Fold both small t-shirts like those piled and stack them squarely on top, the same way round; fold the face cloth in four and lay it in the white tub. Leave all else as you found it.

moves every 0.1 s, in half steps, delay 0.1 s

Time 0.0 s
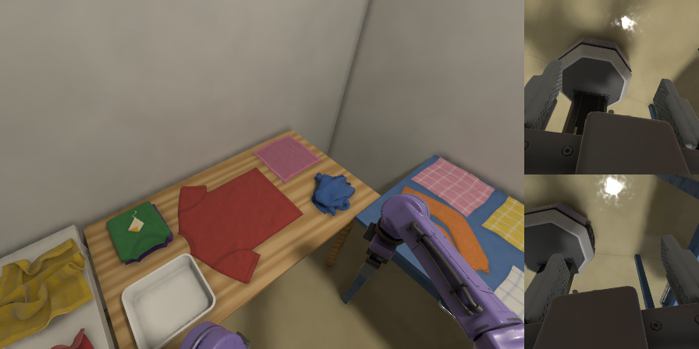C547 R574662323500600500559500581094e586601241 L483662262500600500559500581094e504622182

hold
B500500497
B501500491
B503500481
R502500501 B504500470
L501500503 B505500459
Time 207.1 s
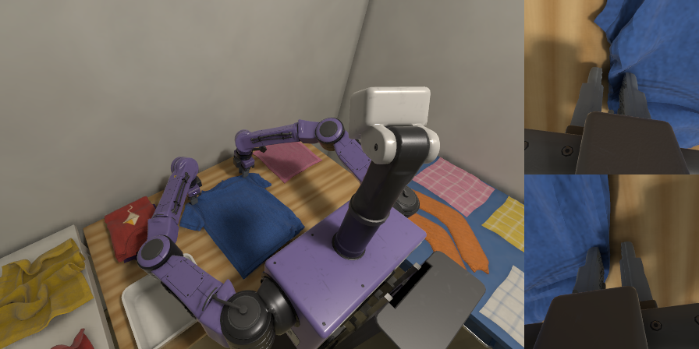C547 R479713449493599511443487581020e558630417 L428713410492599510560513421021e435655320

R501488504502502501503 L494486500502496501503
R504476499500506500500 L494476494502492501500
R506468495500510500504 L492468491500488500500
R508462494500514500500 L491460489500484500500
R508458494500514500500 L491458489500482500503
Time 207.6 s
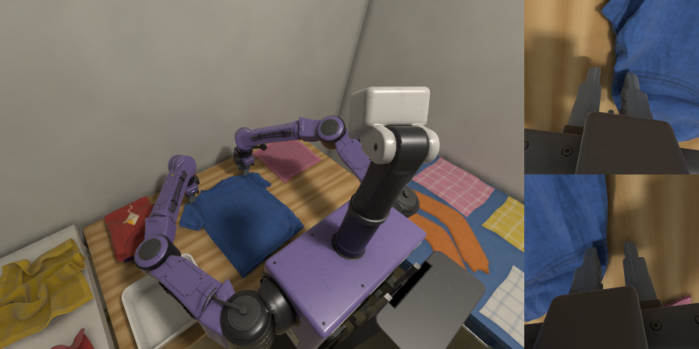C547 R480708449492599512447486584025e559627417 L426709409491599511564514425024e434653319

R511458493500516500500 L493456489500480500500
R511460493500516500503 L493462487500480500500e493486496
R514464490500516500500 L494466486500478500500
R515468486498516499500 L495472484498476499503
R520468481498518499500 L496474480498472499500
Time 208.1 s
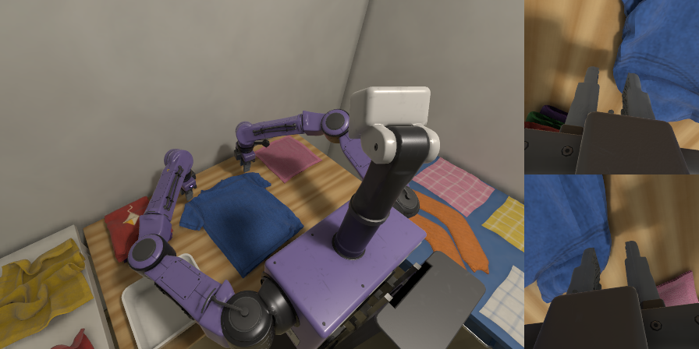C547 R482701448493599513456486589028e561621416 L424701407490599510574514434030e433650318

R526470477499520497503e523472501 L499476477499470497500
R532470472497522497500e528466498 L500474473499466497500
R536470465496524499500e532464499 L502476467497462497503
R540470460496524499500e535458496 L504476466497458497500
R543470455494526498503 L505476462497456495500
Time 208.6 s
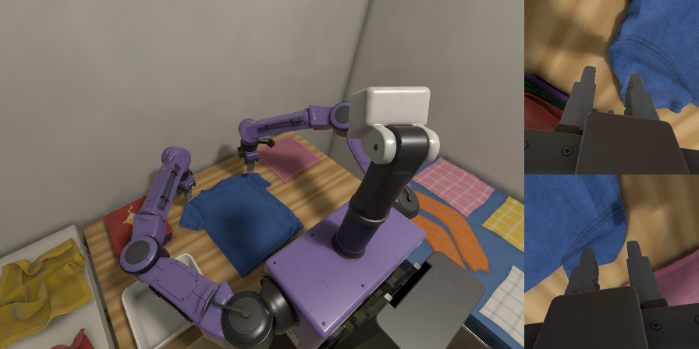C547 R488694442496599512471488595031e567612416 L424696401489599505589512456033e430645314

R546470451494526498500 L508476461497456495500
R549470450494526498500 L509476459497454495503e486482471
R551472449494526498500 L509478457497452495500
R552472447492528498503 L509480457498452493500
R552474447492528498500 L511480457500452494500
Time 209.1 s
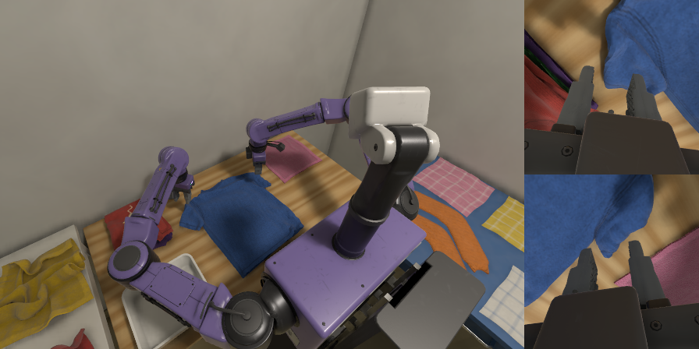C547 R498688431499600509489491599037e576603414 L426691393492600501599508487036e427641308

R551474444492526500500e546466487 L511482457500452494504
R550476446494524500500e548470488 L513482458500454494500
R549478448494524500503e548472488 L513484458500456494500
R548480452494524498500e542472486 L512486460500458494500
R544482453494522498500 L509486463500460494503
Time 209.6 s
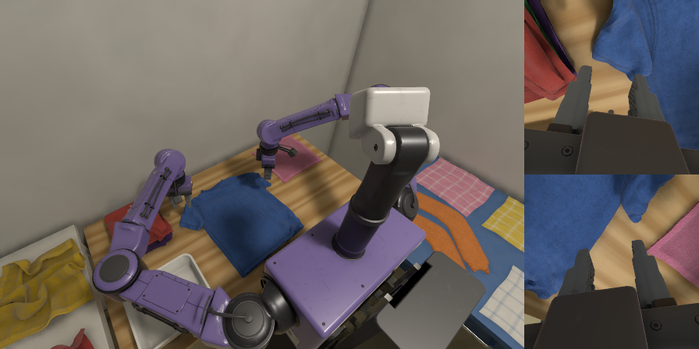C547 R508684420500600504508496600040e586596411 L428687384496600500598504520040e424637300

R541484456494520500500 L509488465502462494500
R538486459494518500504 L508490469502466494500e493494469
R534488464496516501500 L508492473501470496500e494500473
R528490471496512499500 L509496478501476496500e495500475
R519494481498508499500 Le497500489
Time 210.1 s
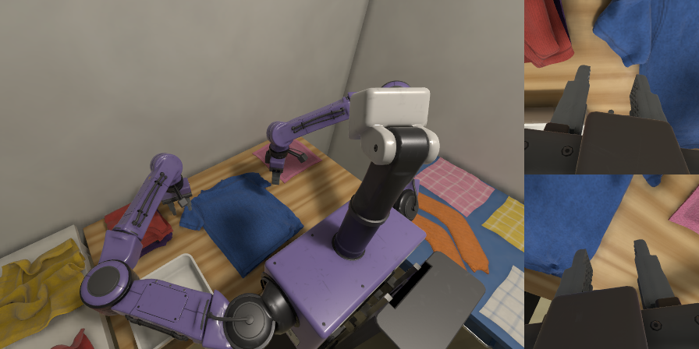C547 R516681412500600501520499598044e593592408 L430685378499600500590501543043e423635294

R509498490498504499500 L504500493
R503500497
hold
hold
hold
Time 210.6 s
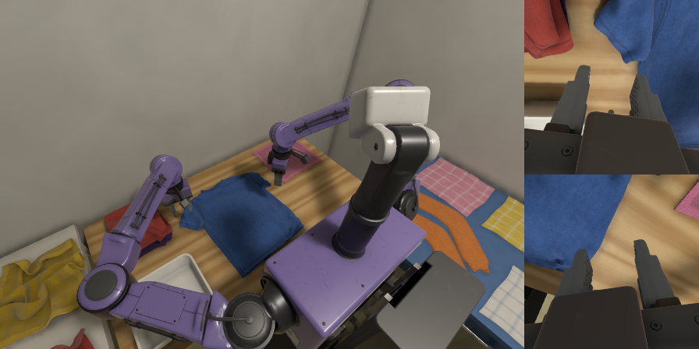C547 R517680411500600500522500597044e594592407 L430685377500600500589500545043e423635293

R496502484500504500500 L497502501500498500500
R493506469500506500500 L497506503500496500500
R489510448500510500500 L497510503500494500500
R486512437500512500500 L496512505500494500500
R483514428500514500500 L496514505500492500500
R482516423500516500497e459484477 L496516507500492500500
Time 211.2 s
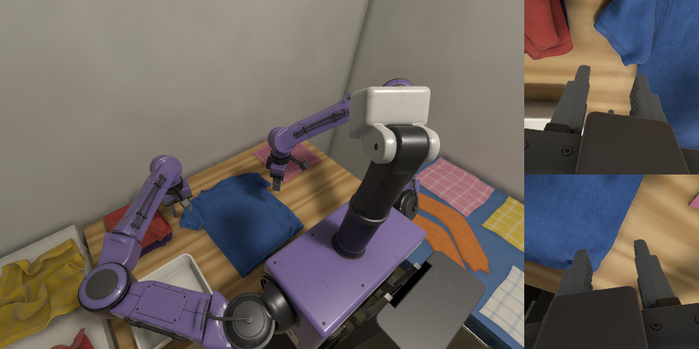C547 R515682403500600500528500596044e589588404 L430687377500600500588500548043e423636294

R479520418500516500500 L498518508500492500500
R478520416500518500500 L498518508500492500497
R477522413498520499500 L498518508500490500500
R474522415497520501500 L496520507500490500500
R474522415497520501500 L496522507500490500500
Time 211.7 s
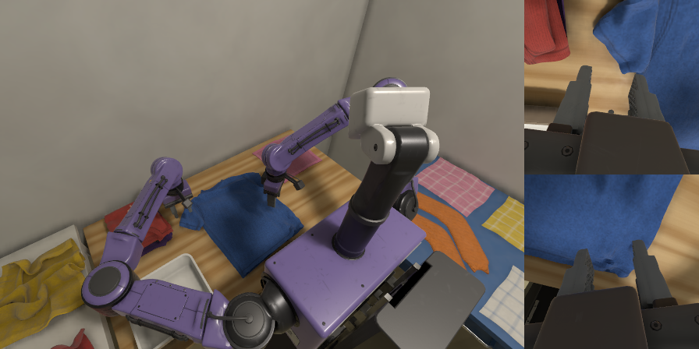C547 R511686386501600500540499592041e578584397 L429691379500600500585500553040e423637295

R473522418499520502500e439490460 L496522507500490500500
R472522422500522500500 L498522508500490500500
R470524426500522500500 L496522505500490500500
R468524427500522500500 L496524507500490500500
R466526427499522502500 L496526507500490500497
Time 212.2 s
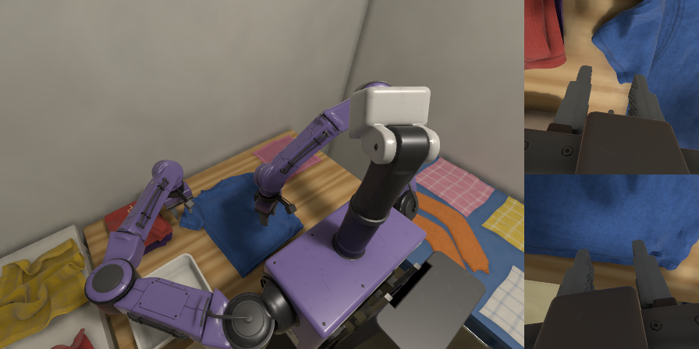C547 R505691370501600500553499585041e565583388 L428695380500600500580500559040e423638297

R462526426499522502500 L498526508500492500500
R461530423499520502497 L498524506500492500500
R458530424497518501497e438518450 L496524505499492502500e501516504
R462530427498518499497e441522459 L497522503
R474520450498512499497e459528496 L499516504500496500500
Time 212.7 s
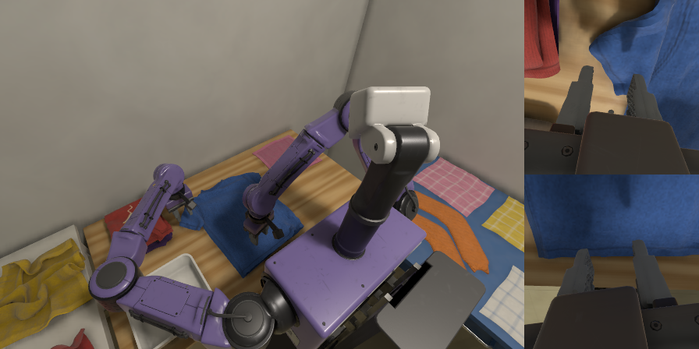C547 R498696356500600501564500577041e554584378 L428700382500600499577500564037e423640298

R485512472e478534537 L499508502
Re493542571
R500500500e497552585
Re499558585
R497502495e495562576 L500502500
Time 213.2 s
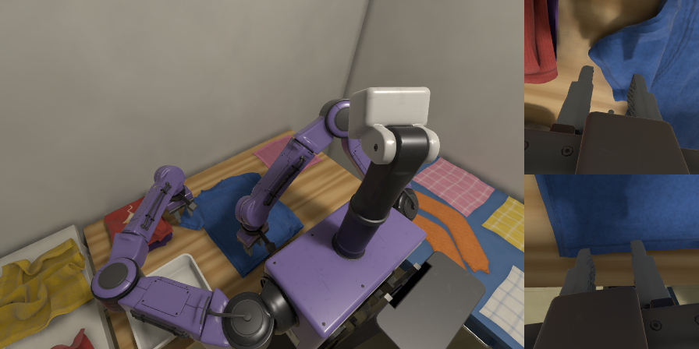C547 R494699349500600500568500573038e549593388 L427702382500600499576500565037e424642299

R488512477502506501500e479552535 L500508500500498500500
R477522459502510501500 L499516502
R472528449500514500500 L499522502
R472530449500512500500 L497524501
R477530459499510502500 L497524501
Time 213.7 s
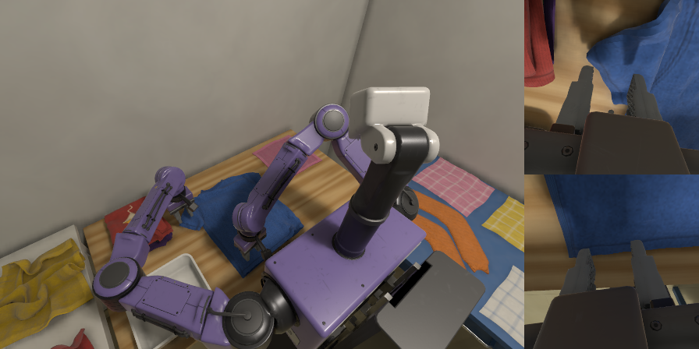C547 R491702344500600500571499570038e544601390 L427704382500600499575500566037e424642299

R484530472499508502500 L499526504
R491530482 L499526504
R493532487 L499526502
R497534491e481520492 L497524501
R496534492e483522495 L500522500
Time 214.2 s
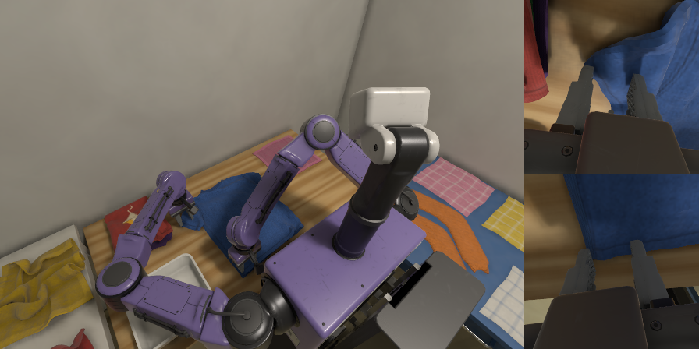C547 R488709338500600500575500566038e537604384 L427710383500600499575500566037e424645300

R497530495 L500522500
R499528496 L500522500
R501522498e489518501 L500520500500500500497
R501516498e493518508 L500516500
R502508501e497518516 L502510501
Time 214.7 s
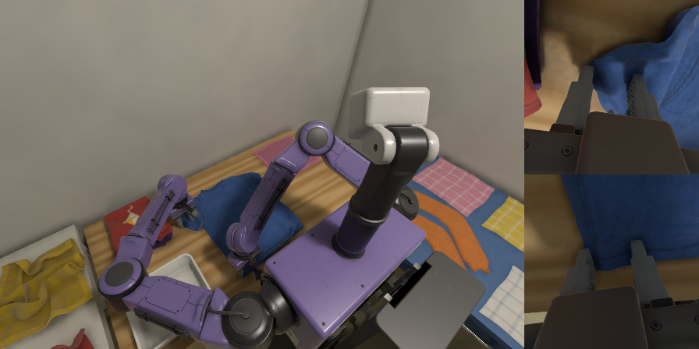C547 R487715337500600500575500566038e534608384 L427714383500600499575500566034e424646300

R503504503500500500492e501514517 L503504503500500500497
L505504504
R505504506500500500495 L505504504500500500494
L507504504
R505504506500500500495 L507504504500500500496
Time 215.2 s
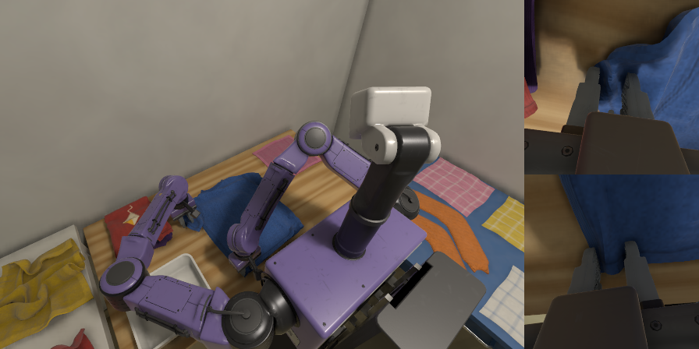C547 R488715337500600500575500566027e535610386 L427715383500600500575500566025e424646301

R506504506 L506504506
R506504506500500500495 L506504506500500500495
R506504506
R505504506500500500495 L505504504500500500496
R506504506 L507504504
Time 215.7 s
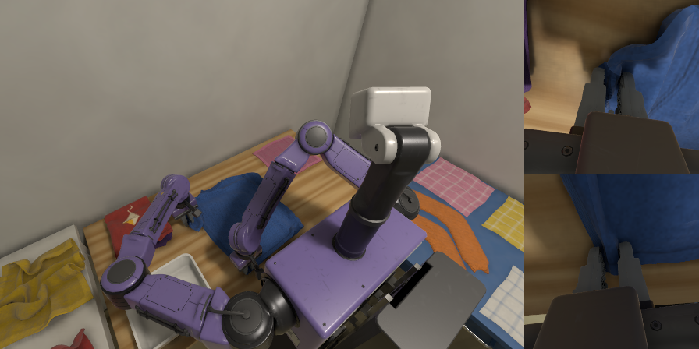C547 R489715338500600500575500566013e535609387 L428715384500600500575500566013e425646302

R505504506500500500497 L506504506500500500496
R506504506 L506504506
R506504506500500500497 L505504506500500500497e502508507
R506504508 L505504506e502508507
R506504506 L505504504e501508503
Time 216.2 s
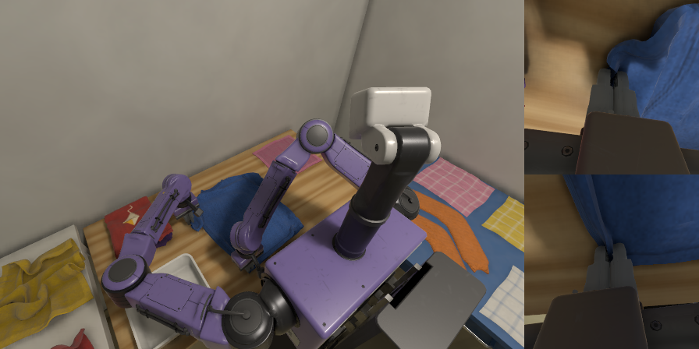C547 R490715339500600500575500566005e536609387 L429715385499600500575500566005e425647303

L505504504
hold
L504504501498500499490
L502504501
hold
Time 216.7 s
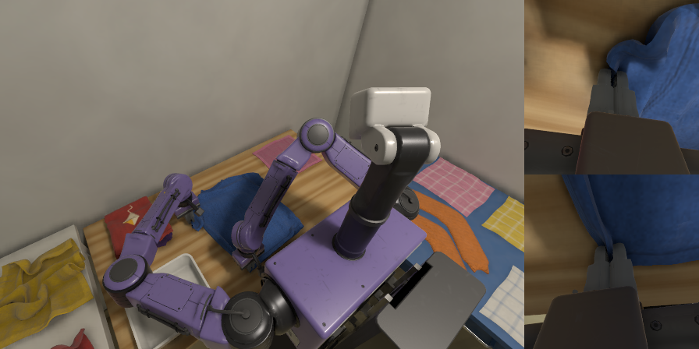C547 R490715340500600500575500566005e536608388 L430715386499600500575501566004e425647303

hold
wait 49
R501500503497500501500 L502496501
R501494503497500503500 L502486501500500500500
R501488503494500505500 L502472501
R502484501494500506500 L501462503
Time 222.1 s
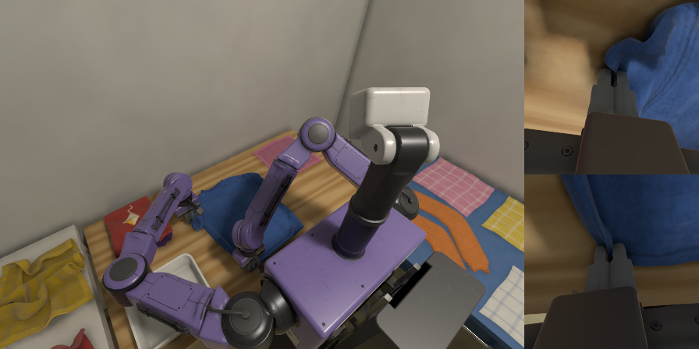C547 R490714340499600499575502566005e537608388 L430714386500600499575501566004e425647303

R502480501493500508500 L503454503501500503500
R504480501493500510500 L503454503
R503480503491500510500e525492527 L507452504501500504500e499482502
R505480504491500510500e527494529 L510450509
R505480506490500512500 L516448515499500504500
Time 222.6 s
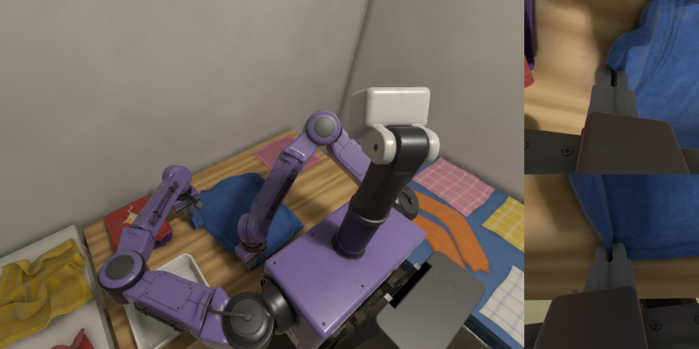C547 R491710340492599493575510566005e541606392 L431705386498600500575502566004e425642303

R506480506490500512500 L523448522499500504500
R508480509490500514500 L528452523499500504500
R508482507488500511500 L530454526499500504500
R510484509488500513500 L531462528499500504500
R510486509488500511500 L532466531498500506500e518484537
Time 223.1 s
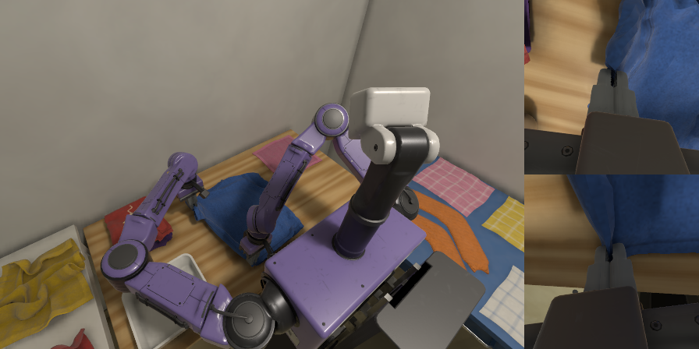C547 R492706341484598486573521564005e548604398 L436694391495600499575504566004e427637307

R512488510490500514500 L537472535
R512490510490500512500 L543476536501500504500
R512494510490500514500 L543486538501500504500
R510496509488500511500 L545496539500500506500
R510502509488500513500e530510530 L544510541498500506500e531502549
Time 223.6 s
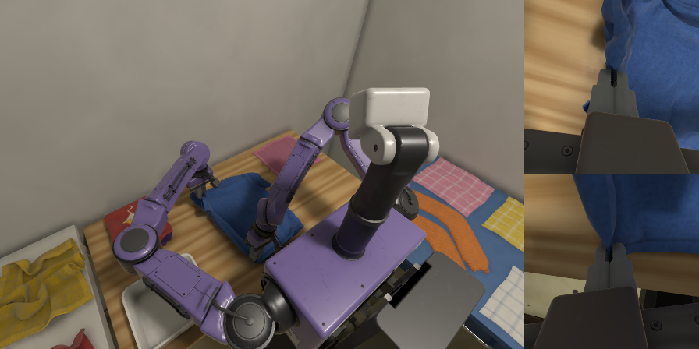C547 R494704344474594478570534562005e556603404 L444689399492600499575507566004e432633317

R510504509488500513500e529514530 L546522541498500508500e532510552
R510508509487500515500e529514530 L546536541498500508500
R510510507487500515500e527516527 L545542539500500508500
R508512507487500515500 L541546536500498508500
R509512505487500515500 L538546533497498510500
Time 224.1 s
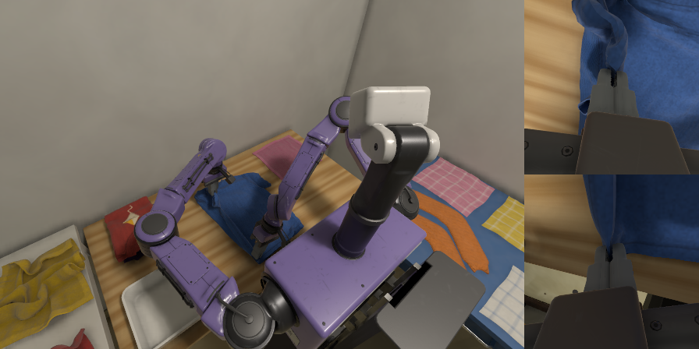C547 R496706345465589469567546558004e562606410 L454696407486599497574512566004e439636327

R506514506487500515500 L536546532497498510500
R509516505487500515500 L535548530497500510500
R506518506488500513500 L531550528498500508500
R507518504490500512500e520534523 L528548525498500508500e539528535
R505516504491500510500e523544526 L523542522498500508500e535528530
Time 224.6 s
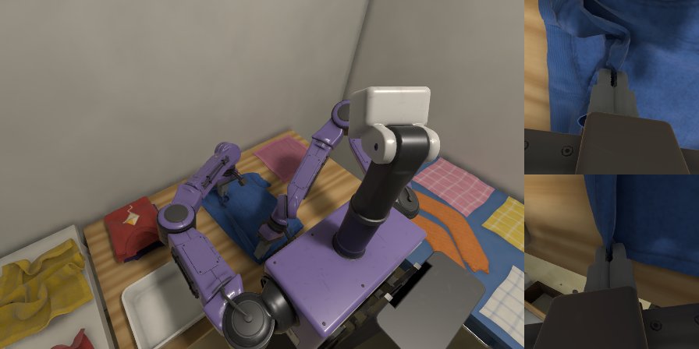C547 R498709347457582462562557554004e567612416 L460705412481598495573518566004e446639335

R504514501493500508500 L519534514498500506500
R504510501 L510520509
L505510504
hold
hold
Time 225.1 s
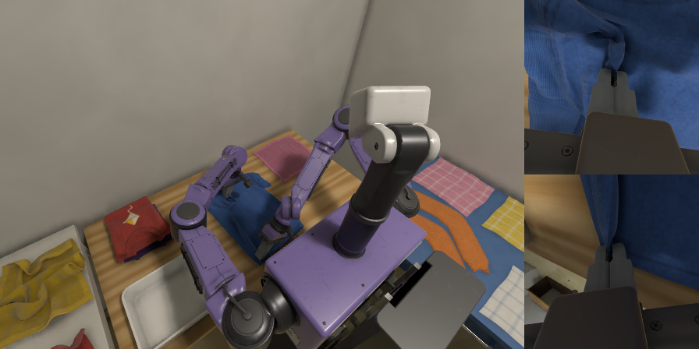C547 R498711347454579459559562552005e571620420 L463711415478597494572521566004e452643339

hold
L503500503501500498500
R499500502501500498500 L506500506503500497500
R501500503503500497500 L510502509506500495500
R501502503504500495513 L510502509506502494514
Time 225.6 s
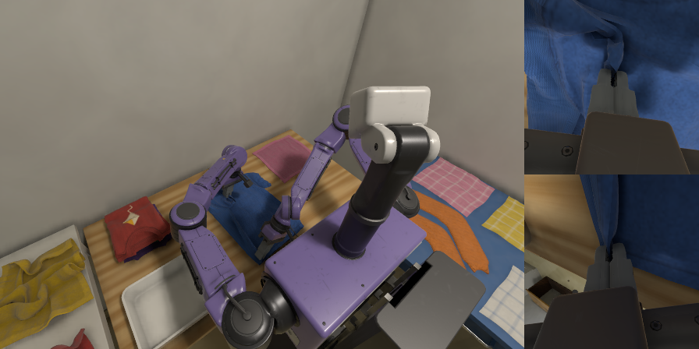C547 R498711347454579460559561552005e571620420 L464711416479598495572519566004e452643339

R504502501506500494500 L508502507507502492500
R503502503507500492500 L506502506507502490500
R505502504509500490500 L507502504509500490500
R506502506509500490500 L507502504509500490500
R508502507512500487500 L510502507509502492500
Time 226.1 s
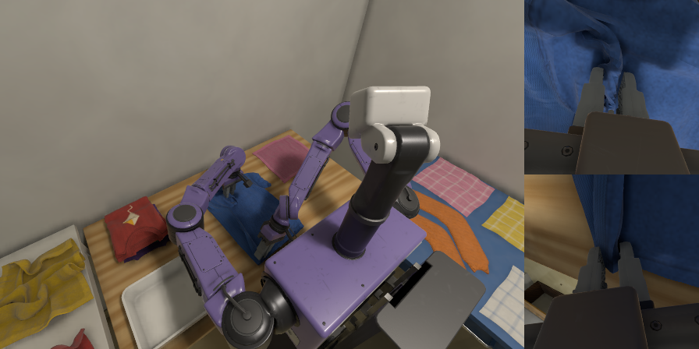C547 R499711348458583463562556555018e567615417 L465711417485599500574511567018e450643338

R512502510515500484500 L515502513507502492500
R517504514520500477500 L521504519507502492500
R520504517525500472500 L526504523507500492500e512514508
R523504520529500467500 L528504525506500494500
R525504522529500467500 L528504525506500495500
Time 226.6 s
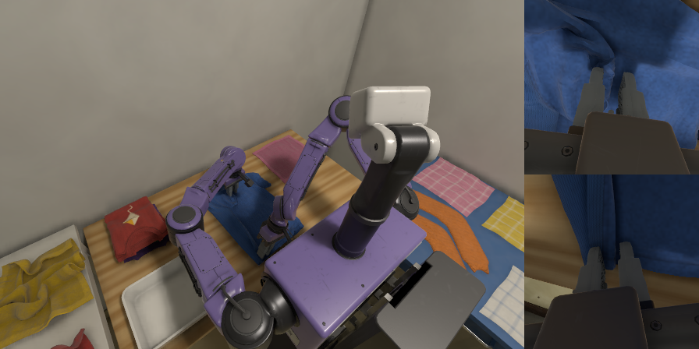C547 R502712351473593477570536562018e560603407 L469712421491599506575503566018e451645338

R528504523526500468500 L525504522
R530500526523500474500 L518502516503500497500
R527490527517500478500 L512490508
R525478529514500483503 L506478502501500498503
R521460534513500485500e534482504 L503458497499500497500
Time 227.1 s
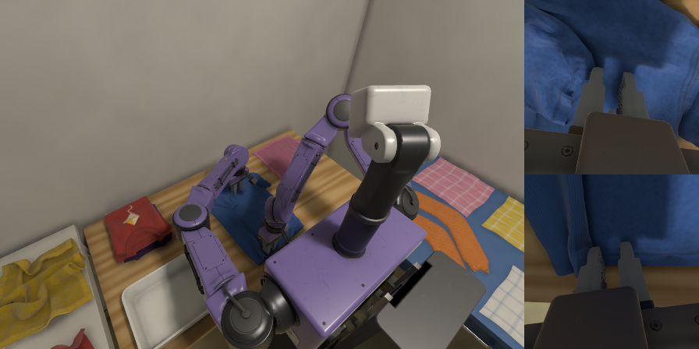C547 R508711356491599492575512565020e557598402 L473711424493599507575500566021e453645340

R521444540512500487500 L502444492497500497500
R519432546510500488500 L501432490495500496500
R519428548507500490500 L504428487495500496500e494468494
R518436551506500494500 L505436485495500496500
R521446555504500495503e566488518 L505448483497500497503
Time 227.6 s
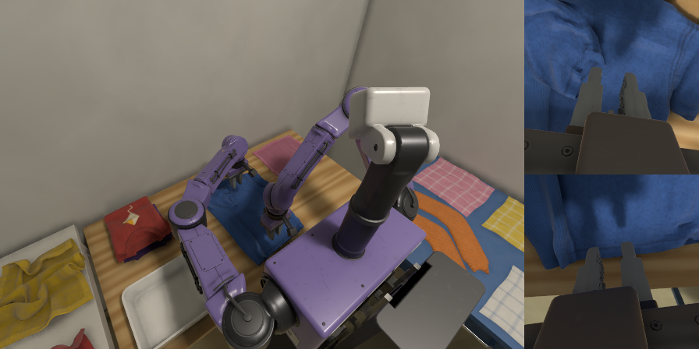C547 R512698365499600499575502566021e569593403 L474698422496600505575500566021e452639339

R523462561503500497500e568498523 L505464478497500497500
R529472568e573508527 L507478471
R535480578e577510528 L509486459
R541484584501500498503e584514528 L510490449498500499500
R545486591e590518526 L511490436
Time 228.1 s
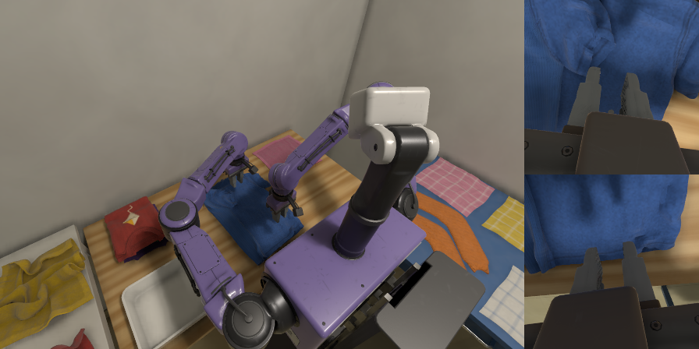C547 R518692380500600499575501566027e584594409 L475693415497600504575500566024e447636335

R546488596e591524524 L514492429496500499503
R543490599e588528521 L516492421
R539492598 L517492417497500497500
R531492595 L520494414
R520494590502500501503 L520494414e462486448
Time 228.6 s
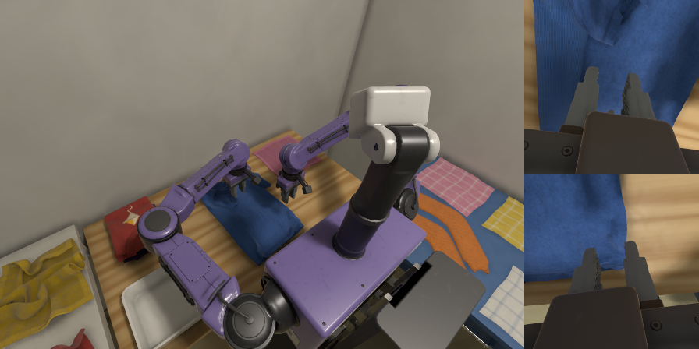C547 R527690399500600499575501566027e602599413 L478691400498600503575500566027e438633325

R506494581 L524496415e468490455
R492498575 L527496420496500499503e474492461
R476500566 L531498428
R462502562503500499503 L532500437
R450506560e452512514 L539500447
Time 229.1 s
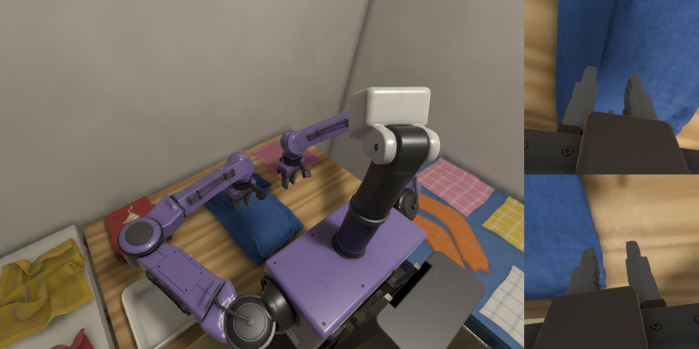C547 R526689413500600499575501566032e605602414 L483690385498600502575500566030e433631318

R441510561 L547502456499500497500
R436514566 L560504468e512494516
R431516567 L572508478499500497503e518498529
R431518567 L584512486e530500545
R432522563499500502503 L590514492498500499500e540496554
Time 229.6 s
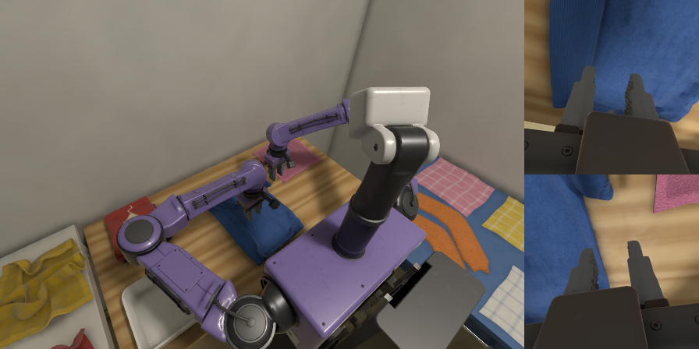C547 R512692428501600500575499566033e590606418 L496692377499600501575500566033e435629320

R436522560 L595516498e548498561
R442524553499500502504 L596516502e554500563
R449524545 L594518506e556504561
R458524535 L590520507499500497503e560506558
R466526527 L583520509e556508551
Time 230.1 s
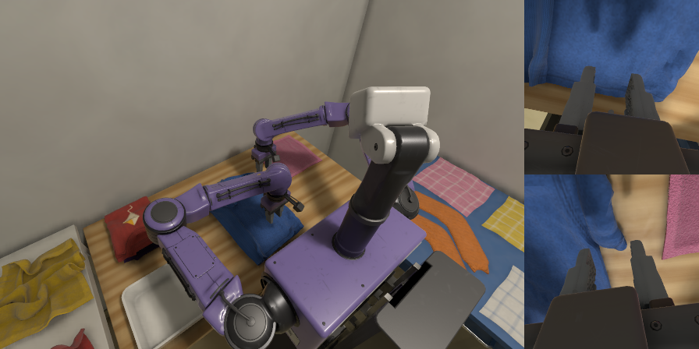C547 R501697439500600499575500566038e577613419 L515695377499600500575501566034e446629333

R475528521 L573522508e552508543
R480532517 L565526507e545516537
R481532513502500501503 L556534507
R484534512 L551540505
R484534510 L544544505
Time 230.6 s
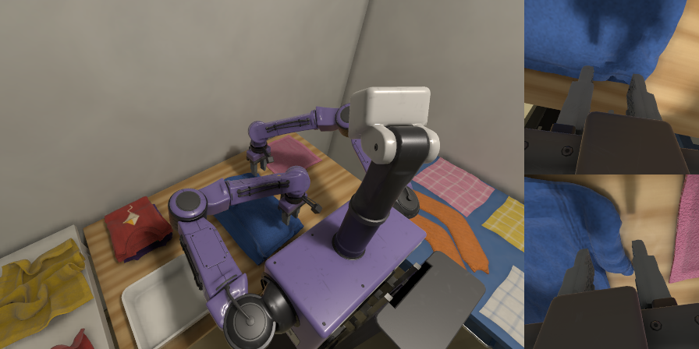C547 R496703442500600500575500566041e571618420 L529701379500600499575501566036e456632341

R489530507 L538542505501500498503
R494524505 L528536504e522526515
R497514501 L518524501e512520508
R497506501 L508512500e505510504
Le500502500
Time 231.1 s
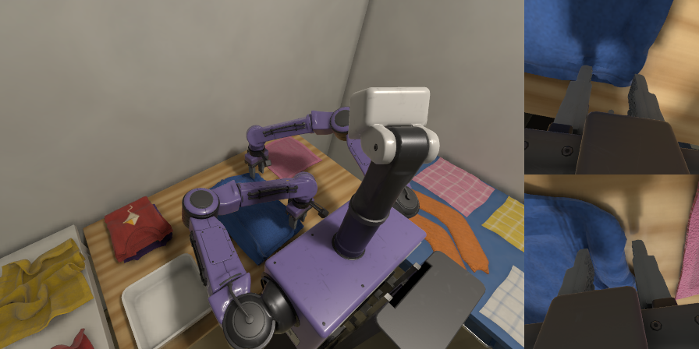C547 R495708443500600500575500566041e569621420 L534708380500600499575500566039e460635344

hold
hold
hold
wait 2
R501508498 L500508500
R501516498 L500516500
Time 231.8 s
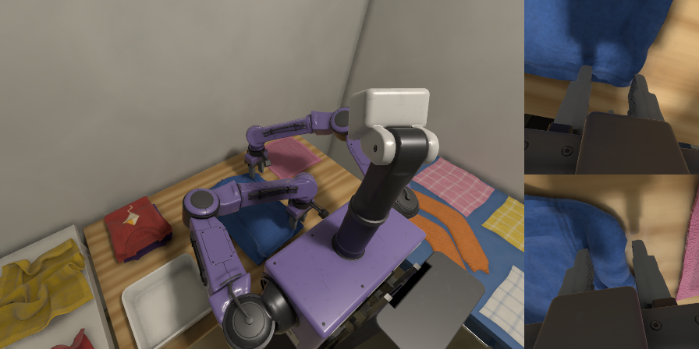C547 R495708444500600500575500566041e569621420 L535708379500600500575500566039e460635344

R501524496 L500524500
R503528499 L502526501e503520503
R503528499 L502526501e503522503
R503526499 L502524501
R501520498 L500522500500500500497
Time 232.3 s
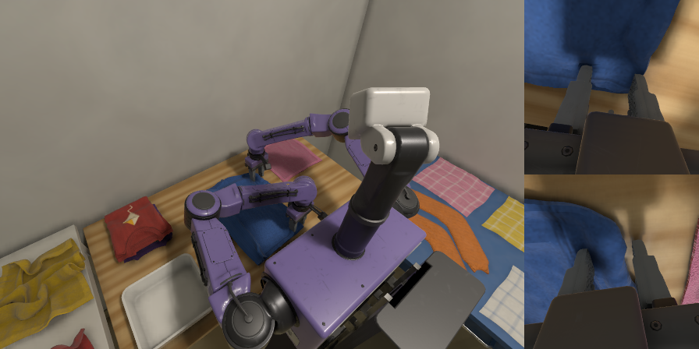C547 R495713443500600500575500566041e568623420 L535713380500600499575500566039e461638344

R499516496 L500516500
L498510499
R497506495500500500495 L497504497500500500496
R495506494 L495504496
R495506494500500500493 L493504496500500500494
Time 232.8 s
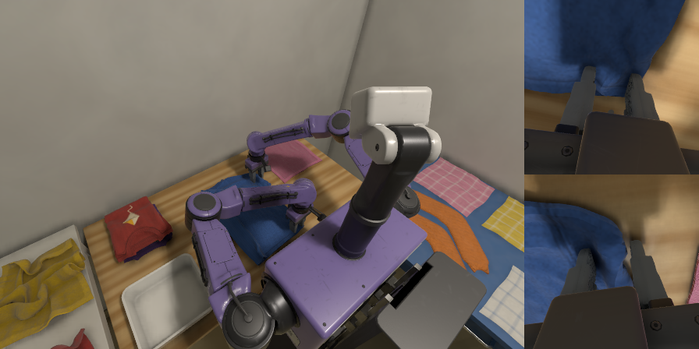C547 R495715442500600500575500566035e567624420 L535715379500600500575500566032e461640344

R495506494 L493504496
R497506497501500498492 L493504496500500500496
R495506494 L493504496
R495506496501500498497 L493504496500500500495
R495506494 L493504496
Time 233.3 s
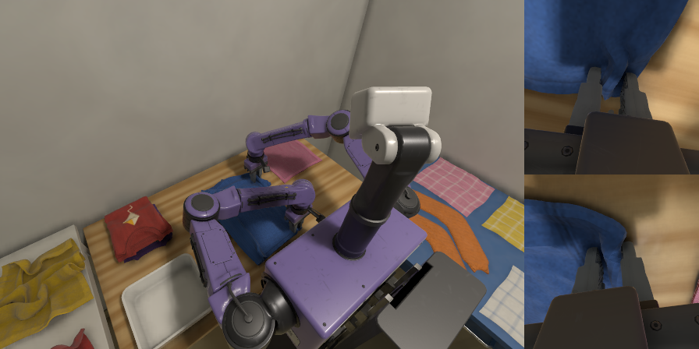C547 R494715442500600500575500566019e567624420 L534715378500600500575500566018e460639344

R495506496500500500494 L495504496499500502495
R495506494e499508502 L493504496
R495506496500500500496 L493504496500500500496
R495506494 L493504496
R495506494500500500497 L493504496500500500497
